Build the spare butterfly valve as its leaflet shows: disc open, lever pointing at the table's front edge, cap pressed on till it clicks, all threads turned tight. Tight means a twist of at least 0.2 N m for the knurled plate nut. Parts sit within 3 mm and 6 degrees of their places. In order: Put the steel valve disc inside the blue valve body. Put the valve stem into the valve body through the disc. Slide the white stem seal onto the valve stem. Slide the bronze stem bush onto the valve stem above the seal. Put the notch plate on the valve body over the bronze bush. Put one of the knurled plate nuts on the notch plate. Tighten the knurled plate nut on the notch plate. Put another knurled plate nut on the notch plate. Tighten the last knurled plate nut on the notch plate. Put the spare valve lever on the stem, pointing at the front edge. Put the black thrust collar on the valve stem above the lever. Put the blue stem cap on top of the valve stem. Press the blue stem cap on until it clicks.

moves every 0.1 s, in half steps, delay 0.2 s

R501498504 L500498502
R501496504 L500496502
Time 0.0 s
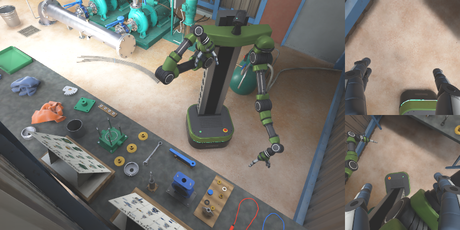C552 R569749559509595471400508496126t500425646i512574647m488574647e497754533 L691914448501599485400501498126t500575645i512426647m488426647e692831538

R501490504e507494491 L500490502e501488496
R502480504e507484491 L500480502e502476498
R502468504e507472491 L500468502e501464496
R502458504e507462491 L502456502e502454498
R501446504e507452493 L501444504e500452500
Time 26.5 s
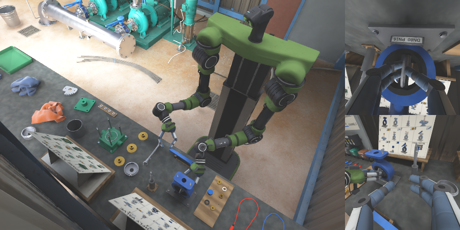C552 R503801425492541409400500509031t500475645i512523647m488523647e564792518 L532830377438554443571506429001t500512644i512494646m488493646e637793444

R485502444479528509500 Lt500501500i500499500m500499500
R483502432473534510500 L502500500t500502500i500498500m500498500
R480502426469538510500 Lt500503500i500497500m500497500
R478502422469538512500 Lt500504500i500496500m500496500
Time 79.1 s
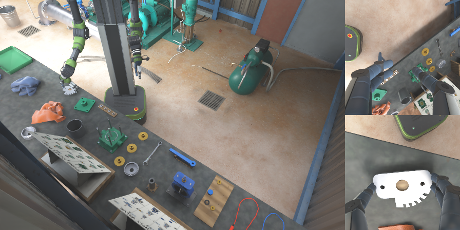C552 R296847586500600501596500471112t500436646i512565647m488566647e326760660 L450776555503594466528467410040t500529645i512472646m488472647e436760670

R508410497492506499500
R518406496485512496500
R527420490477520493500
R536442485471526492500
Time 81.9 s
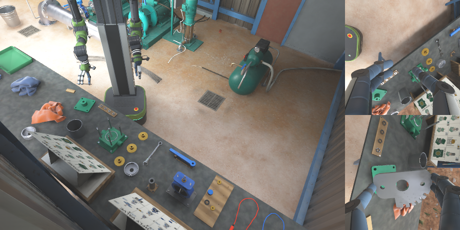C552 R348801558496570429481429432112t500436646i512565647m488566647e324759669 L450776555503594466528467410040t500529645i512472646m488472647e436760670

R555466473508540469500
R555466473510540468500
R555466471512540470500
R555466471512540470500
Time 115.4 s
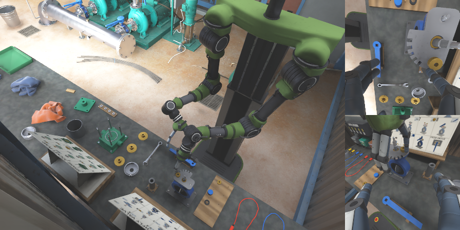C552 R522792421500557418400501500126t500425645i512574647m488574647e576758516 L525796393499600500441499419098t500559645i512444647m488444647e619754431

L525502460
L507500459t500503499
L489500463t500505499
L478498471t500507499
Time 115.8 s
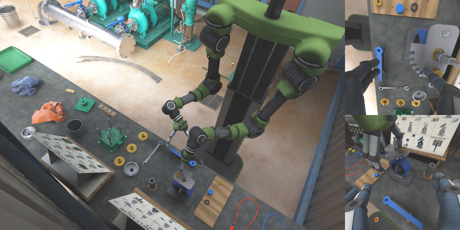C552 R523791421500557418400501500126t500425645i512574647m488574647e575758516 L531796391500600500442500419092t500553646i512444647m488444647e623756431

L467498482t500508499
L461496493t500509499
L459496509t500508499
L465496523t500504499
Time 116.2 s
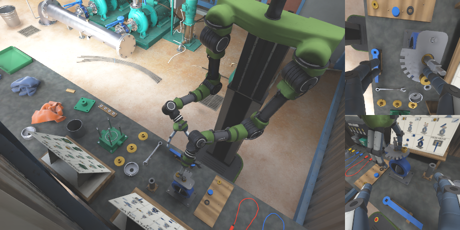C552 R523792420500557418400501500126t500425645i512574647m488574647e575758516 L530796385501600500443500418092t500554646i512444647m488444647e620755428

L476498533
L491498537t500498500
L507498535t500496501
L520498532t500494501
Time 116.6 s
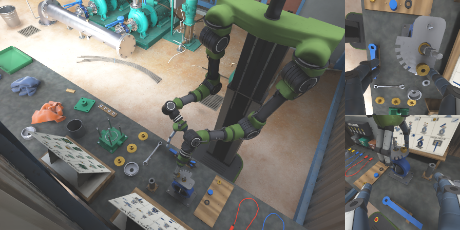C552 R522792421500557418400501500126t500425645i512574647m488574647e575758516 L524796387500600500443500418102t500563644i512444647m488444647e615753428

L531498524t500493501
L540500513t500491502
L544500498t500491502
L546500482t500493501
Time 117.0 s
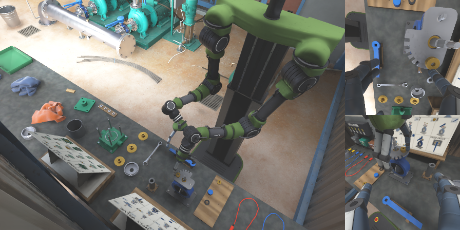C552 R522792421500557418400501500126t500425645i512574647m488574647e576758516 L524796392499600500442499419102t500563644i512444647m488444647e617754430

L538502469
L521502461t500501500
L503500463t500503500
L490498467t500505500
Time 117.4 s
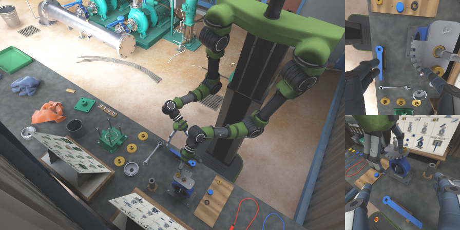C552 R523791421500557418400501500126t500425645i512574647m488574647e575758516 L531796391500600500442500419092t500553646i512444647m488444647e623756431

L477498475t500507499
L467498482t500507499
L462498487t500509498
L458498489t500513498
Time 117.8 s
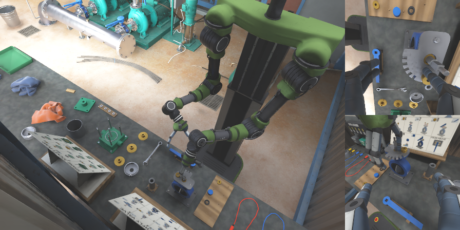C552 R523792421500557418400501500126t500425645i512574647m488574647e575758516 L531796386500600500443500418090t500551646i512444647m488444647e621755429

L456498490t500517498
L456498488t500521498
L458498489t500525497
L461498495t500529496
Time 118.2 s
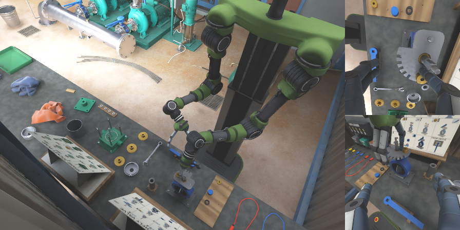C552 R524791421500557418400500500126t500425645i512574647m488574647e575758516 L529796384501600499445500417082t500543646i512444647m488444647e617753427

hold
Lt500498500
R506496503500500502500 Lt500489502
Lt500489502
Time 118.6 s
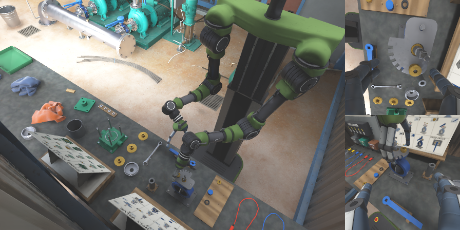C552 R522792421500557418400501501126t500425645i512574647m488574647e575758516 L522796382500600500443500418108t500569643i512444647m488444647e613752426

hold
hold
hold
hold
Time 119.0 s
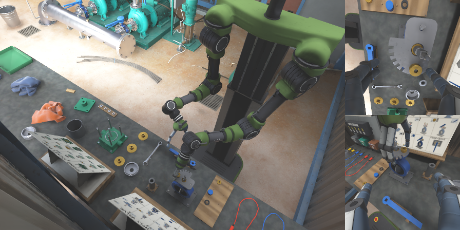C552 R523791421500557418400500500126t500425645i512574647m488574647e576758516 L523796383500600500442500418097t500558645i512444647m488444647e614752426

hold
hold
hold
hold
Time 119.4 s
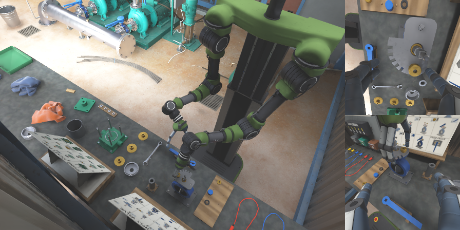C552 R522792421500558418400500501126t500425645i512574647m488574647e576758516 L523796382500600500442500418097t500558645i512444647m488444647e614752426

L504498501
hold
hold
hold
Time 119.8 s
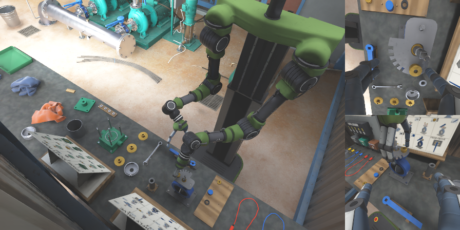C552 R523791421500558418400500500126t500425645i512574647m488574647e576758516 L523796383500600500442500418097t500558645i512444647m488444647e614752426

hold
L499498494500486500500t500494500i500505500m500505500
L494500487500472500500
L490500481500462500500t500494500i500505500m500505500
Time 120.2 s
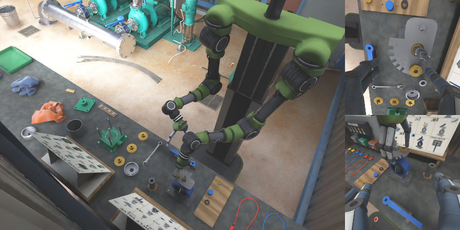C552 R522792421500558418400500500126t500425645i512574647m488574647e576758516 L523796383500600500442500418097t500558645i512444647m488444647e614752426

L487500479500460500500t500494500i500505500m500505500
L487498479500460500500t500494500i500505500m500505500
L488498481500464500500t500494500i500505500m500505500
L490498483498468500500t500494500i500505500m500505500
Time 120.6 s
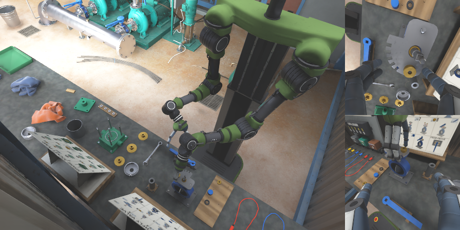C552 R522791421500558418400500501126t500425645i512574647m488574647e576758516 L521796380500600500460500408082t500550645i512451647m488451647e610750425

L494500487498474500500t500494500i500505500m500505500
L497500492500478500500t500495500i500505500m500505500
L501500496500482500500t500495500i500505500m500505500
L502498500500482500500t500495500i500505500m500505500
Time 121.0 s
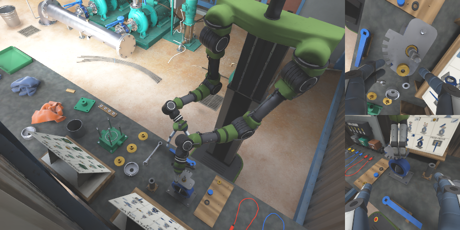C552 R522791421500558418400500501126t500425645i512574647m488574647e576758516 L519796377500600500477500403069t500542645i512456646m488457647e605747423

L502498502500480500500t500495500i500505500m500505500
L502498502500478500500t500495500i500505500m500505500
L502498502500476500500t500495500i500505500m500505500
L502498502500474500500t500495500i500505500m500505500
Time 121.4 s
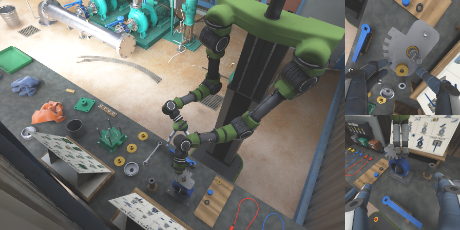C552 R522791421500558418400500501126t500425645i512574647m488574647e576758516 L519796377500600500487500401058t500537645i512462647m488462647e603746423

L502498500500474500500t500495500i500505500m500505500
L504498499500472500500t500495500i500505500m500505500
L504498501500472500500t500495500i500505500m500505500
L504498501500470500500t500496500i500505500m500505500
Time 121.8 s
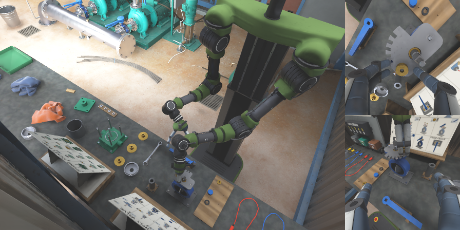C552 R522791421500558418400500501126t500425645i512574647m488574647e576758516 L519796377500600500502500400046t500531645i512468647m488468647e601745422

L504498501500472500500t500496500i500505500m500505500
L502498500500472500500t500496500i500505500m500505500
L502500502500474500500t500496500i500505500m500505500
L502498500500474500500t500496500i500505500m500505500
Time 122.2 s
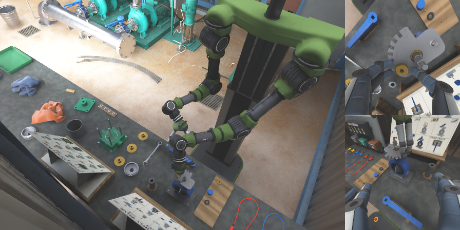C552 R522791421500558418400500500126t500425645i512574647m488574647e576758516 L519796377500600500518500402035t500526645i512473647m488474647e599743422

L504498499500478500500t500496500i500505500m500505500
L504498499500480500500t500496500i500505500m500505500
L504498501500484500500t500496500i500505500m500505500
L502498502500488500500t500498500i500505500m500505500
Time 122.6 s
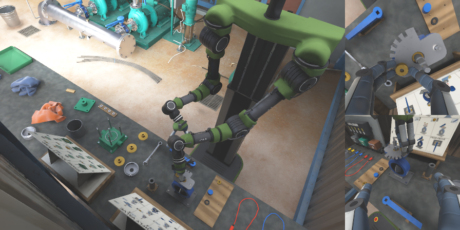C552 R522791421500558418400500501126t500425645i512574647m488574647e576758516 L519796377500600500530500405026t500521645i512478647m488479647e596741421

L502498502t500501500i500505500m500501500
Lt500499500i500501500m500502500
Lt500487496i500508497m500510497
Lt500477490i500515494m500518493
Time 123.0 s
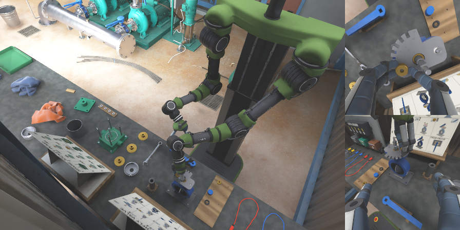C552 R522791421500558418400500500126t500425645i512574647m488574647e576758516 L519796377500600500537500407021t500520646i512483647m488482647e595740421

L504498499500506500500i500515494
L502498500500530500500t500478490i500516493m500518492
L500498502500558500500t500479491m500518493
L500498502498578500500
L500498502498588502500t500478490i500517493m500519492
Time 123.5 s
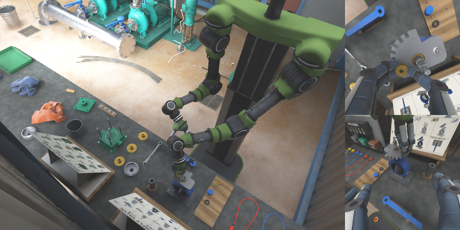C552 R522792421500558418400500500126t500425645i512574647m488574647e576758516 L520797377500600500534500406017t500517645i512484646m488483647e596741421

L500498502498592502500t500475488i500519492m500521491
L500498502500594502500t500472486i500521491m500523490
L501496504500594500500t500471484i500522490m500523489
L502496502500594500500t500472485m500521490
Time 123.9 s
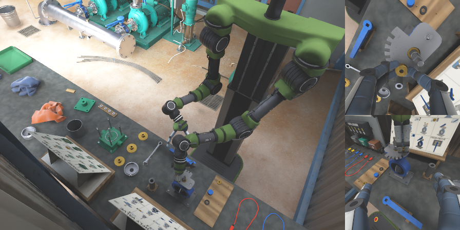C552 R523791421500558418400500500126t500425645i512574647m488574647e576758516 L519797376500600500489500401016t500517645i512485646m488484646e603746423

L502496502498594502500
L504496501498590502500
L504496501498566502500
hold
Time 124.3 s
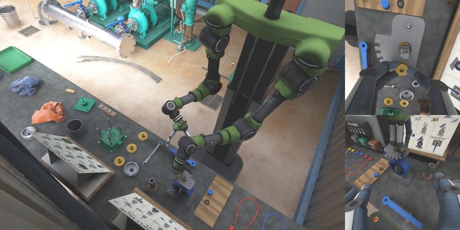C552 R522792421500558418400500500126t500425645i512574647m488574647e576758516 L519797377501600501441501419014t500517644i512484646m488487646e609749423

Li500524489m500518491
hold
hold
hold
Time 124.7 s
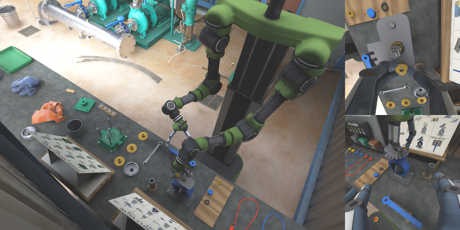C552 R522792421500558418400500501126t500425645i512574647m488574647e576758516 L518797377500600499421500438014t500517644i512484646m488487646e611750423

R508510503507494507500t500509500i500492500m500491500 Lt500485494i500513495m500509496
R515522506514486516500t500512500i500488500m500488500 Lt500501500i500501500m500501500
R521534509521478525500t500511500i500489500m500489500 L506494499t500501500i500499500m500499500
R524538511526474529500t500511499i500489499m500490499 L506492499t500502500i500498500m500497500
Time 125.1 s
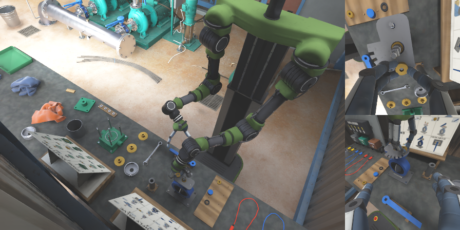C552 R523792421500559419400498499121t500430646i512569647m488568647e576758516 L518797377500600499421500439015t500517644i512483647m488487646e611750423

R524542513526474531500t500511500i500489500m500490500 L506478499502502500500t500503500i500497500m500496500
R526542513528474531500t500511500i500489500m500489500 L506458499t500508500i500492500m500490500
R526544513528474531500t500512500i500488500m500489500 L504434499t500511500i500492500m500487500
R526542513528472531500t500512500i500488500m500489500 L508420501500498500500t500507500m500490500
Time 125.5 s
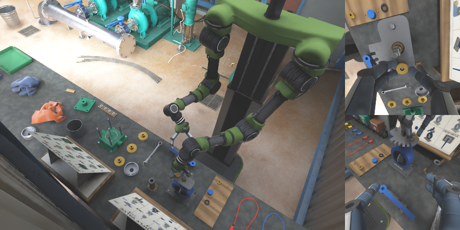C552 R526799423500569428403484484093t500445646i512554647m488555647e574758517 L519795377500600500420500439023t500521645i512480647m488483646e612750422

R526542513528472531500t500512500i500488500m500489500 L533426502500488500500m500495500
R526542513526472531500t500512500i500488500m500489500 L563442502500474500500
R526542513526472531500t500511500i500489500m500488500 L591468502500462500500
R526544513526472533500t500503500i500498500m500498500 L607484504500456500500i500499500
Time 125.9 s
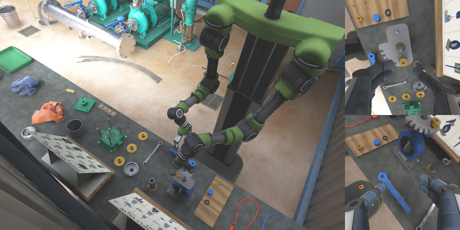C552 R530807425498580439410472466065t500459646i512540647m488542647e572758518 L521783377500600500422500437040t500529645i512473647m488472646e611750422

R526544511528474533500t500510498i500492499m500492499 L615494503500452500500
R526544511528474533500t500502500i500498500m500498500 L617498503500452498500
R526544511528474531500t500509498i500493499m500492499 L617500501500452498500
R526546513528472531500t500498501i500501500m500499500 L615502503500452498500
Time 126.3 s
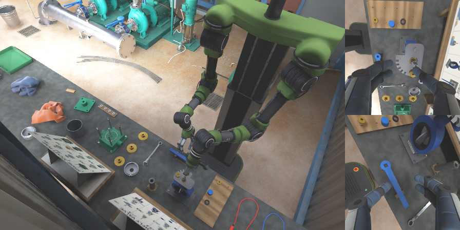C552 R533814428491587451423463448046t500469645i512531646m488533647e570759519 L538780377499600500440499420041t500529645i512472647m488472646e621754426

R523550509526474529500i500501500 L617508503500452498500
R521556505524476527500t500496501 L620516507500452498500
R512558498519482522500 L620536509500454500500
R505552493512488515500 L617556513500458500500
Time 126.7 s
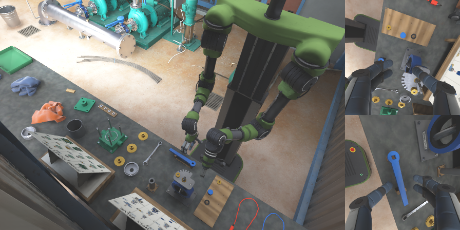C552 R537822429482591463439460432044t500469646i512530646m488530646e567759519 L556781377500600500463500407041t500529645i512472647m488472646e632758430

R499536496 L605582517500466498500
R500518498 L589600519500474498500
R500506500 L572616523500484498500
L556624525500490500500
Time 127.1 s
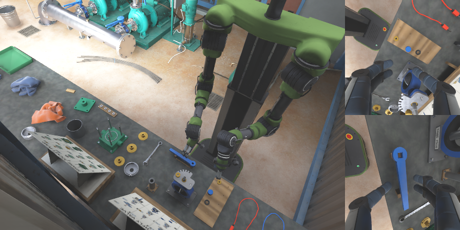C552 R537830429477592468447461425045t500468646i512531646m488531646e564759515 L575791379500600500485500401041t500529645i512472647m488472646e647760438

L545630524
L540632525
L535630522
L531622520
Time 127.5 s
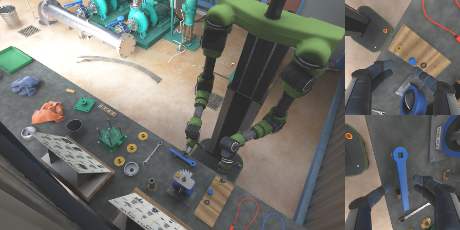C552 R537831429477592468447461425045t500468646i512531646m488531646e564759515 L584811383500600500491500400041t500529645i512472647m488472646e658759444

L522600515
L513574510
L505544505
hold
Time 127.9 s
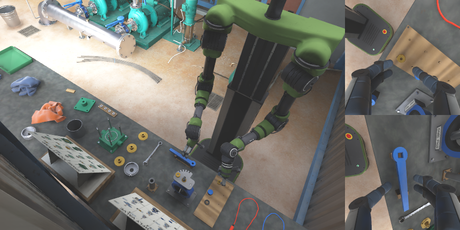C552 R537831429477592468447461425045t500468646i512531646m488531646e564759515 L588829385500600500491500400041t500529645i512472647m488472646e662759447

hold
hold
hold
hold
